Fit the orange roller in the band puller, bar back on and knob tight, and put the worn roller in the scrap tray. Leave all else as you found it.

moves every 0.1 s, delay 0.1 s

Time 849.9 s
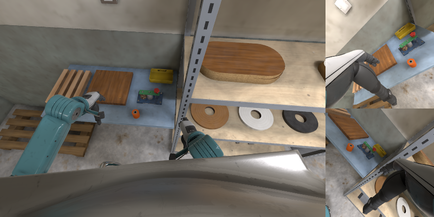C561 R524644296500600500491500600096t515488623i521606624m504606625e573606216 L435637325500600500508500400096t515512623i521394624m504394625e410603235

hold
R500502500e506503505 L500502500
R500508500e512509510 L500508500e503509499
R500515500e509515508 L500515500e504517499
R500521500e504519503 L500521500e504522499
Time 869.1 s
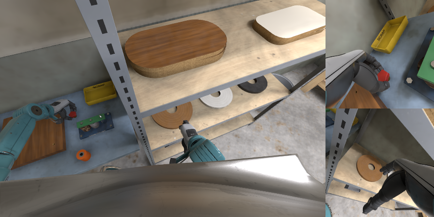C561 R524644293500600500491500600096t515488623i521606624m504606625e576606216 L383668337500600500495500400033t515479624i521430625m504432625e397592250

L500481500t500507500i500493500m500491500
L500470500t500504500
L503462499500499500500
L511461495500496500500
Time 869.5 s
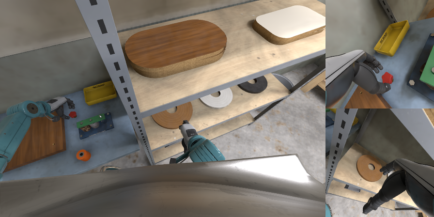C561 R524644293500600500491500600096t515488623i521606624m504606625e577606216 L383658337500600500495500400046t515484624i521423626m504423625e393590244

L522466490500492500500e497502478
L533478486500487500500e509512477
L541490483500484499500e519519479
L545497481500483499500e527523481
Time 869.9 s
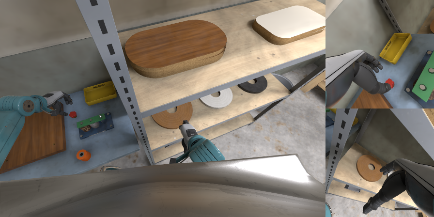C561 R524644293500600500491500600096t515488623i521606624m504606625e577606216 L394646332499600500509500400046t515484624i521423626m504422625e395594235

L544500482500483500500
L540507484500484500500
L533514487499487500500
L520517492499492500500
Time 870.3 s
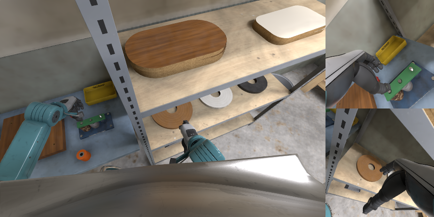C561 R524644293500600500491500600096t515488623i521606624m504606625e576606216 L412648324500600501533500406046t515484624i521423626m504422625e409603229

L507517496
L502511499
L500504500
hold
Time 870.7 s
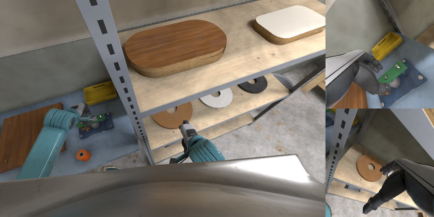C561 R524644293500600500491500600096t515488623i521606624m504606625e577606216 L415653323500600500538500407046t515484624i521423626m504422625e413605228

hold
L500505501t500494500i500505500m500505500
L500510501
L500511501t500494500i500505500m500505500
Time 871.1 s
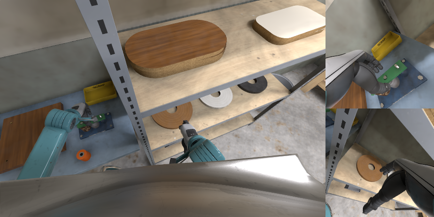C561 R524644293500600500491500600096t515488623i521606624m504606625e577606216 L415655323500600500537500407039t515480624i521426626m504426625e413605228

L500509501t500495500i500506500m500505500
L500506500t500496500i500506500m500505500
Lt500496500i500506500m500505500
Lt500501500i500506500m500505500
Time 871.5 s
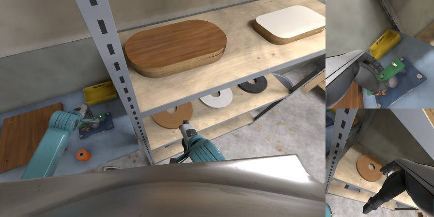C561 R524644293500600500491500600096t515488623i521606624m504606625e576606216 L415658323500600500537500407029t515476625i521433626m504432625e414605228

Li500506500m500505500
Li500501500m500506500
Lt501487497i500508497m500503498
Lt502474493i499514495m500505497
Lt503465487i499521492m501509495
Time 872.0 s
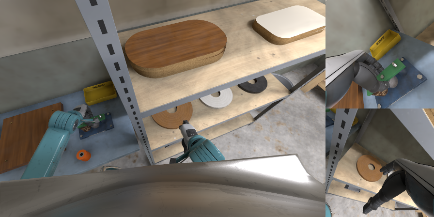C561 R524644293500600500491500600096t515488623i521606624m504606625e577606216 L415658323500600500537500407026t515476624i521435625m504435625e414605228

Lt503467488
L499499500i499521492m501511496
L500492500
L500484500
